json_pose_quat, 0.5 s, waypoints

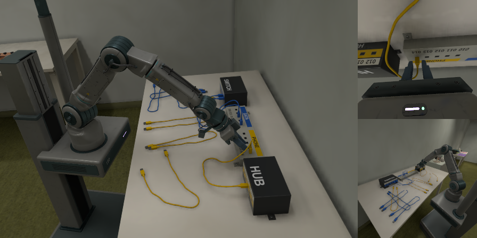R 738 -26 78, 62 11 -78, -22 98 -4, 23. Base. Camera 755 -984 816, -22 81 -54, 97 21 -8
{"arm": {"position": [0.738, -0.026, 0.078], "rotation": [0.333, -0.108, 0.936, 0.019], "gripper": 0.023}, "base": [0.000, 0.000, 0.000]}

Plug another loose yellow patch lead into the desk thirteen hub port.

{"arm": {"position": [0.653, -0.033, 0.144], "rotation": [0.290, -0.309, 0.902, 0.083], "gripper": 0.032}}
